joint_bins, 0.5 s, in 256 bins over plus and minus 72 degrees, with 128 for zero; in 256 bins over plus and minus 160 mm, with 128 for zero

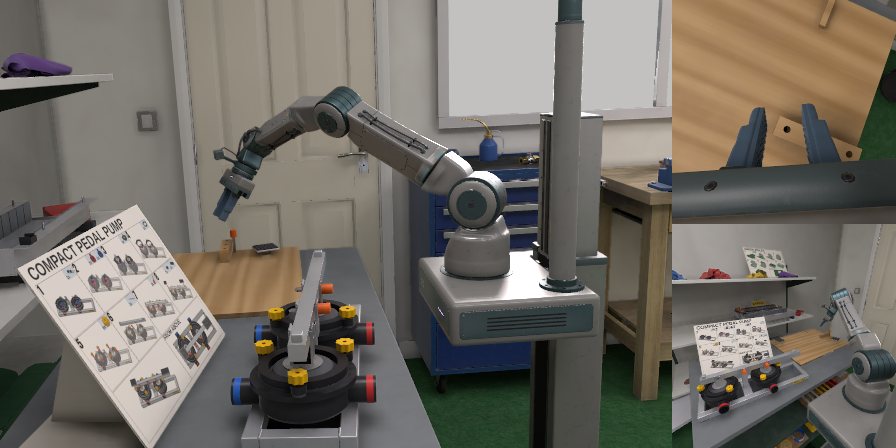R joints 27 55 -31 62 -119 -62 81, 664 -411 1011, 52 12 -85, 44 -89 14, 30. Torso joints 545. Base. Camera 465 1494 1399, -6 -97 -22, -100 7 -4

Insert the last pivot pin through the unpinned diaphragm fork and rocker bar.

148 146 124 94 129 109 149 69 128 128 128 128
